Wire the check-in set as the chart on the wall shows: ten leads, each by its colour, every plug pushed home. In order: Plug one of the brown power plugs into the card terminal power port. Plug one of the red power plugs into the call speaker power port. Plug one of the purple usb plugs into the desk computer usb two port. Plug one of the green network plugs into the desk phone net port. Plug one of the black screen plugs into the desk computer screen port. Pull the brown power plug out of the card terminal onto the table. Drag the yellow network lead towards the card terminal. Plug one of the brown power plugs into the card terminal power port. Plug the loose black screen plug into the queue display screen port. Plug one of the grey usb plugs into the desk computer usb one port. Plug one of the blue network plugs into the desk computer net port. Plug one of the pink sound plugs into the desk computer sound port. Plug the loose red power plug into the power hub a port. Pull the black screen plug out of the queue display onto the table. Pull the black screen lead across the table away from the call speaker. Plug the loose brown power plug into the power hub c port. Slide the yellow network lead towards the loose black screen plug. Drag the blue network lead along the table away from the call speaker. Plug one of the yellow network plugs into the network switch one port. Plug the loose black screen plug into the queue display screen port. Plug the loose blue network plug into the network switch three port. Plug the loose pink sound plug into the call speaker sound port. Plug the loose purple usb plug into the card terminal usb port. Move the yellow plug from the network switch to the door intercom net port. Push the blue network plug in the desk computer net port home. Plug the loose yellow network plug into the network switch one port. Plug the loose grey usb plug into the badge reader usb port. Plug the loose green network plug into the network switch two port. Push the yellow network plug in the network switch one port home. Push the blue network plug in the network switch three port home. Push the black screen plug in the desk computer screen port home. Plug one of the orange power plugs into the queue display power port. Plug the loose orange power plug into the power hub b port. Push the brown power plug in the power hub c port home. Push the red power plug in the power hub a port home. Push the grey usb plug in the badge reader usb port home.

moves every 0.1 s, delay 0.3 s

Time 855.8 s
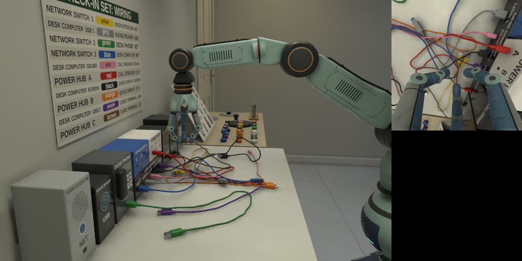C513 R489563502500600500410500544032t500476647i521512647m479512646e575502487

R500499500500498500500t500504500i496498500m504498500
R502497499499487500500t500504498i495497498m504498498
R504495498499474501500t500504500i497498500m503498500
R505494498498464501500t500504499i495497498m504497499
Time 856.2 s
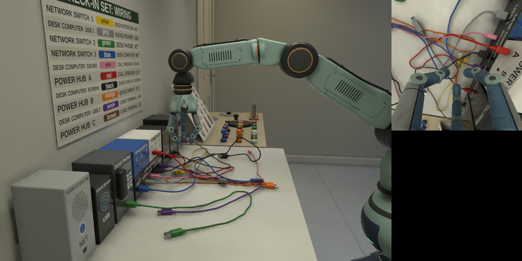C513 R489563501500600500409500542031t500477647i520512647m480512646e575502487

R505493496498457501500t500501501i500500501m500500501
R504493495498452502500t500504499i494497498m505497498
R503494493497448502500t500499501i502501501m499501501
R501494492497444503500
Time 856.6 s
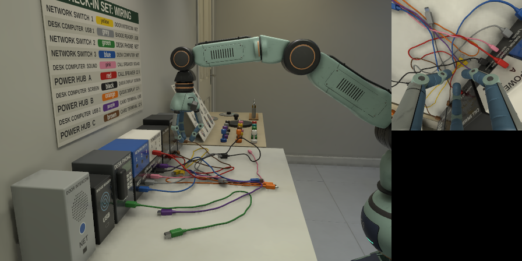C513 R491561501499600498400499501021t500482646i515509646m484509646e577499487

R500495492498443504500
R498495492498441505500t500499500
R496497492498442505500
R494500494498444505500
